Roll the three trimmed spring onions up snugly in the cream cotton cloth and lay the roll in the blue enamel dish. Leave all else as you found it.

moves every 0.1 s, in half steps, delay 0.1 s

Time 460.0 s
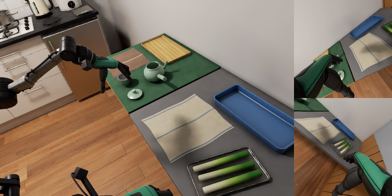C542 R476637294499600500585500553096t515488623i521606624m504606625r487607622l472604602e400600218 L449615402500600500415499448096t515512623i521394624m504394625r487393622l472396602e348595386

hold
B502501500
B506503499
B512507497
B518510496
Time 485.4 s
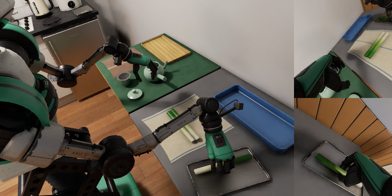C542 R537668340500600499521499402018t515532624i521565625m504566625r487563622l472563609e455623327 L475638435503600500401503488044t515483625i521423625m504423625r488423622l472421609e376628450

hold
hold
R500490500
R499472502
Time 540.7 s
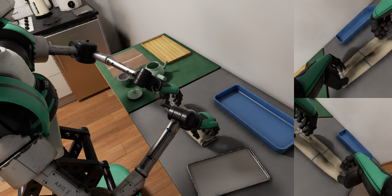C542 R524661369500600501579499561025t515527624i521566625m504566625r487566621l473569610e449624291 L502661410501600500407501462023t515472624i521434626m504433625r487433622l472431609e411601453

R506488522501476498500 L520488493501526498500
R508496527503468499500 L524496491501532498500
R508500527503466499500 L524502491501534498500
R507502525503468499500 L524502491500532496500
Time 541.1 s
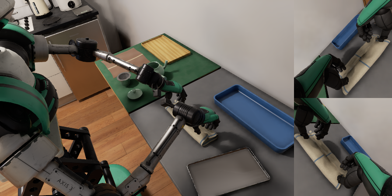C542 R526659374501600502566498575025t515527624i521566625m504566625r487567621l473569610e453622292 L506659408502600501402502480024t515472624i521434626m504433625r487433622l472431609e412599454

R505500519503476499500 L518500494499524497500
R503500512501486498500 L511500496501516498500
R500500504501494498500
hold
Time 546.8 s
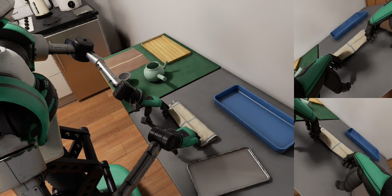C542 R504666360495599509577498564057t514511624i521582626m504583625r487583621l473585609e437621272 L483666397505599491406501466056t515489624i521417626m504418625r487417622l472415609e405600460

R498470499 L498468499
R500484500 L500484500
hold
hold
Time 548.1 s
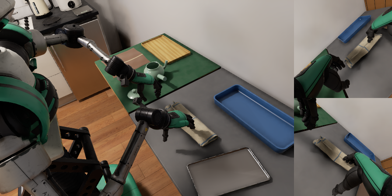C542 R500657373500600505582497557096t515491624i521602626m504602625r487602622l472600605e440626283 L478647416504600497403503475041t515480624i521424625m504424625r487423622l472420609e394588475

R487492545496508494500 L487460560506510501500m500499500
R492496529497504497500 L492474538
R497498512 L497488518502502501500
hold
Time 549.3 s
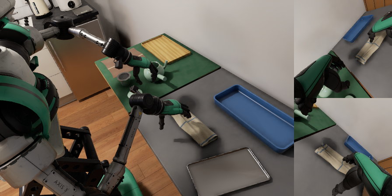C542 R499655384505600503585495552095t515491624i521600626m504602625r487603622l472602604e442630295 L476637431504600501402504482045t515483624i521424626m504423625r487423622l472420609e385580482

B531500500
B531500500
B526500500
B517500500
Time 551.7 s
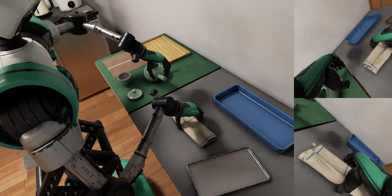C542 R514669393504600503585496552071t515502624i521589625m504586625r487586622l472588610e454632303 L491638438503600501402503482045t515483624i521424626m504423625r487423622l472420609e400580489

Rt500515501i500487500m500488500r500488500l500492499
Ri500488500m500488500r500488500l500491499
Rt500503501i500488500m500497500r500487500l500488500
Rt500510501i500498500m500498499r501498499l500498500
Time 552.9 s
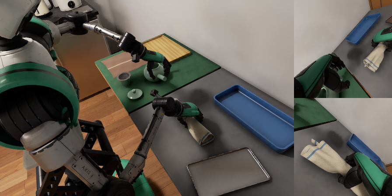C542 R515670393504600503585496552019t517532622i521565623m504567623r487571621l472574609e454632303 L491638438503600501402503482045t515483624i521424626m504423625r487423622l472420609e400580489

Rt501515495i500489498m500492499r500498500l501489500
Rt501515495i500489497m500494499r500498500l501496500
Rt500516495i500488497
Rt500517495i500488497m500496500r500498500l501496499
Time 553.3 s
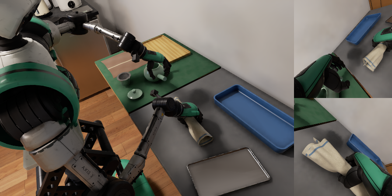C542 R515670393504600503585495552011t518533621i521561623m504557622r487568621l472569610e454632303 L491638438503600501402503482045t515483624i521424626m504423625r487423622l472420609e400580489

Ri499487497l501497499
Rt500518494m500497500r500498500
Rt501515495i499489497m500496500l500498500
Rt501515495i500489497m500496499r500498500l500499500
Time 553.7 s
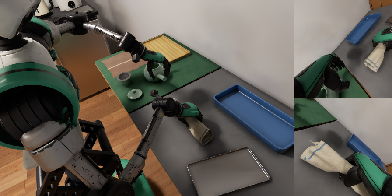C542 R515670393504600503585495552002t516539620i520556623m504554623r487566621l473567609e453632302 L491638438503600501402503482045t515483624i521424626m504423625r487423622l472420609e400580489

Ri500488497m500496499
Rt501516494m500496499
Rt501515494m500497499r500499500
Rt501514495
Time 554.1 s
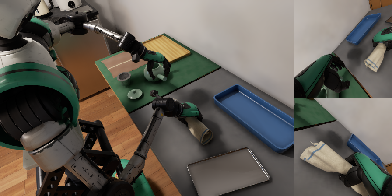C542 R515670393504600503585495552002t516537621i521556624m504551623r487564621l473568609e453632302 L491638438503600501402503482045t515483624i521424626m504423625r487423622l472420609e400580489

Rt501513496i499490497
Rt501511497m500499500l500499500
Rt501510497i499492498
Rt501509498
hold
Rt501508498i500493498m501500500
hold
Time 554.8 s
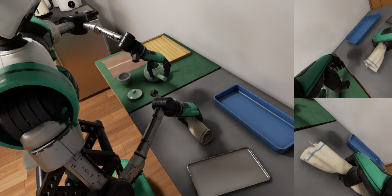C542 R515670393504600503585495552003t516536622i521556624m504551623r487563621l473567609e453632302 L491638438503600501402503482045t515483624i521424626m504423625r487423622l472420609e400580489

Rt500507499
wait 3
Rm499500500
R500500500i500493498
R500496500
R500490500t500506498
R501486498t500506498i499493498
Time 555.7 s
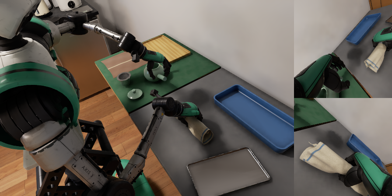C542 R515670393504600503585495552004t516535622i522557625m504551624r487563621l473567609e454632303 L491638438503600501402503482045t515483624i521424626m504423625r487423622l472420609e400580489

R500482500
R498480499t500506499
R500474500
R500466500t501506499
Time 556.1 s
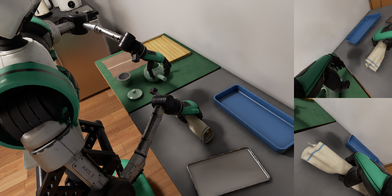C542 R515667393504600503585495552005t515535622i521557625m504551624r487563621l473567609e454631302 L491638438503600501402503482045t515483624i521424626m504423625r487423622l472420609e400580489

R500458500r500501501
R500448500
R502442501i500494499
R513444499t501506499r500499500
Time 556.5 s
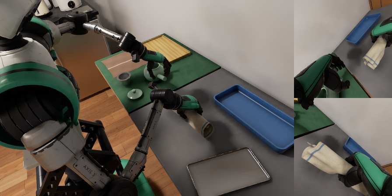C542 R515659393504600503585495552005t515534623i521557625m504551624r487564621l473567609e456631303 L491638438503600501402503482045t515483624i521424626m504423625r487423622l472420609e400580489

R529456497500500500500
R556470496501502498500
R576484496t500506499m500500501r500499500
R589492495501502498500t500505499i499494498m500501501
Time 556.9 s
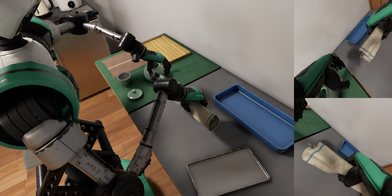C542 R521649392505600503585494552007t515533623i522558626m504551624r487563621l473567609e461629306 L491638438503600501402503482045t515483624i521424626m504423625r487423622l472420609e400580489

R594494494t500504499
R593496492502502496500t500504499
R592496494503504497500t500501500i500497499m500501500
R594496494t500503500i500496499
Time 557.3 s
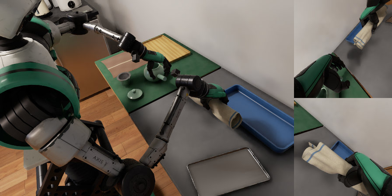C542 R540648391506600503586493551008t515532624i521557625m504552625r487563621l473567609e469625310 L491638438503600501402503482045t515483624i521424626m504423625r487423622l472420609e400580489

R594496494502502496500t501504499
R595496493502502496500t501505499m500499500
R592498494502504496500t501503499i500497499m501500500
R592498494t500505499i500495499m500499500
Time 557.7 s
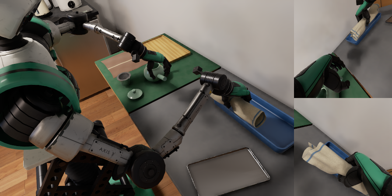C542 R560648390507600504587492549009t515531624i521557625m504553625r487563621l473567609e477619317 L491638438503600501402503482045t515483624i521424626m504423625r487423622l472420609e400580489

R588500497502502496500t500504499i500496499
R577510503t500505499i499495499
R561522511502502496500t500502500i499497499m500501500
R540524513
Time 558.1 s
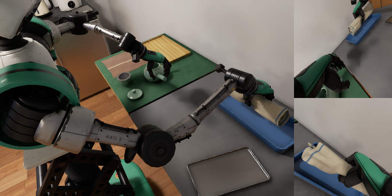C542 R579649390508600505587491548009t515531624i521557626m504552625r487563621l473567609e485610327 L491638438503600501402503482045t515483624i521424626m504423625r487423622l472420609e400580489

R524518510t500502500
R511510505499500497500
Rt501504499i500496499m500499500
hold
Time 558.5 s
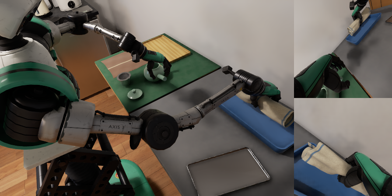C542 R585653392509600505588490547011t515529624i521557625m504554625r487563621l473567609e488604334 L491638438503600501402503482045t515483624i521424626m504423625r487423622l472420609e400580489

hold
hold
hold
R498506499i500497499
R498516499
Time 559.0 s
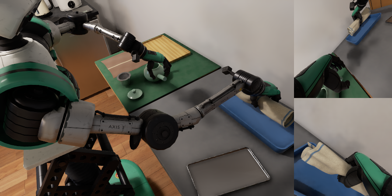C542 R585653392509599505588490547011t515530624i521557626m504553625r487563621l473567609e488605334 L491638438503600501402503482045t515483624i521424626m504423625r487423622l472420609e400580489

R497532501
R496540500
R494542498
R493538497
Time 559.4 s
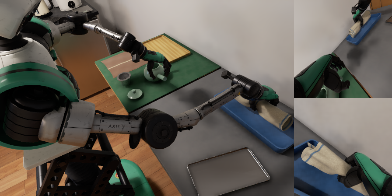C542 R585659392509599505587490547010t515530624i521557625m504553625r487563621l473567609e487605335 L491638438503600501402503482045t515483624i521424626m504423625r487423622l472420609e400580489

R491532496
R489528495l500501500
R493518495t500497501i500505501m500509502r500506501l499506501
R496508498t500485501i500520501m500522502r500513501l499515502
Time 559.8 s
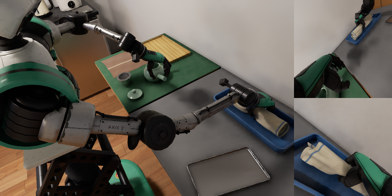C542 R583667391509599505587490547010t515530624i521557625m504553625r487563621l473567609e486607335 L491638438503600501402503482045t515483624i521424626m504423625r487423622l472420609e400580489

R498500499t500477500i500529500m500531500r500524500l499521500
Rt500478500i500525499m500523499r500520499l501516498
Rt500482499m500516498r500513499l501508498
R500504500t500488499m500507499
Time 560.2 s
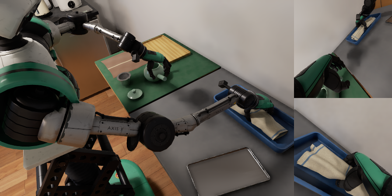C542 R583668391509599505587489547057t515511625i521584626m504582626r487584622l472588610e485608335 L491638438503600501402503482045t515483624i521424626m504423625r487423622l472420609e400580489

R500504500t500492499
Rt500495499
Rt500497499
Rt500499500
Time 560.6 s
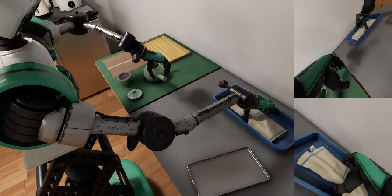C542 R583668391509599505588490547073t515501624i521589625m504588625r487589622l473590609e486608335 L491638438503600501402503482045t515483624i521424626m504423625r487423622l472420609e400580489

Rt500501500
hold
Rt500502500
Rt500503501
Rt500503501
Rt500504501
hold
Rt500505500
Rt500505500
Rt500506500
hold
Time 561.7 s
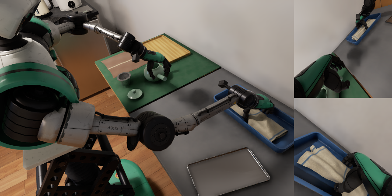C542 R582668391509600505588490547070t515504624i521589625m504588625r487589622l473590609e486608335 L491638438503600501402503482045t515483624i521424626m504423625r487423622l472420609e400580489

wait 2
Rt500499501i500505500m500505500r500505500l500505498
Rt500498501
Rt500497501
Rt499496500
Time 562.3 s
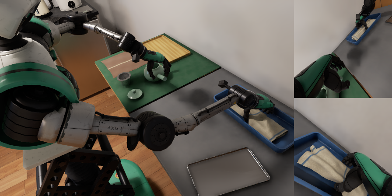C542 R583668391509599505588490547073t515505625i521592626m504592625r487593622l473593608e486608335 L491638438503600501402503482045t515483624i521424626m504423625r487423622l472420609e400580489

R498504499t499496500
Rt500495499
R499494497
R497476497t500496499
R496456498t500499500
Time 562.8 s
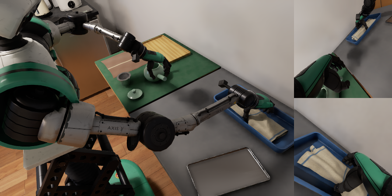C542 R582667391509600505588490547078t515500625i521593626m504593625r487594622l473594607e486608335 L491638438503600501402503482045t515483624i521424626m504423625r487423622l472420609e400580489

R492448494t500501500
R479446489
R457446477e483528438
R438448467e474534424
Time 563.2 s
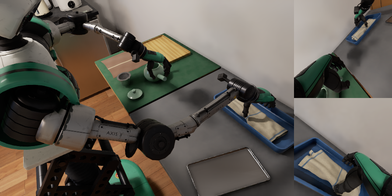C542 R580657390509599505588489547079t515500624i521593626m504593625r487594622l473594607e484611329 L491638438503600501402503482045t515483624i521424626m504423625r487423622l472420609e400580489

R425450461e467532420
R420452459
R418452458
R417454460
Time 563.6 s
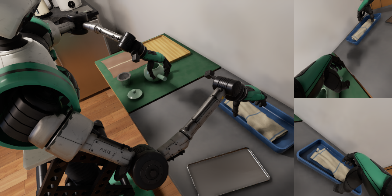C542 R566647382510599505588489547079t515500624i521593626m504593625r487594622l473594607e478618312 L491638438503600501402503482045t515483624i521424626m504423625r487423622l472420609e400580489

R421454462
R435462468
R454472476
R473484486499500502500
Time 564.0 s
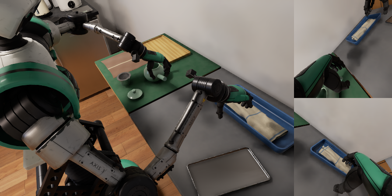C542 R550638374510599505587489547079t515500624i521593626m504593625r487594622l473594607e471620299 L491638438503600501402503482045t515483624i521424626m504423625r487423622l472420609e400580489

hold
hold
hold
hold
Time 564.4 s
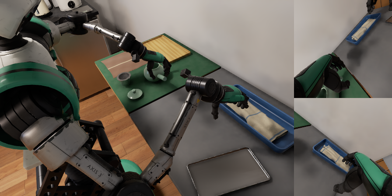C542 R546636372510599505588489547079t515500624i521593626m504593625r487594622l473594607e470620297 L491638438503600501402503482045t515483624i521424626m504423625r487423622l472420609e400580489

hold
hold
hold
hold
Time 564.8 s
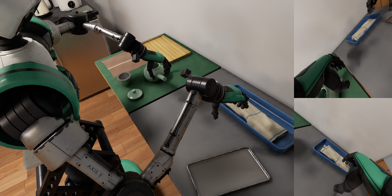C542 R546636372509599505588490547079t515500624i521593626m504593625r487594622l473594607e470620297 L491638438503600501402503482045t515483624i521424626m504423625r487423622l472420609e400580489

hold
hold
hold
hold
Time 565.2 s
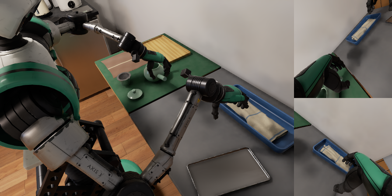C542 R546636372509599505588490547079t515500624i521593626m504593625r487594622l473594607e470620297 L491638438503600501402503482045t515483624i521424626m504423625r487423622l472420609e400580489

done
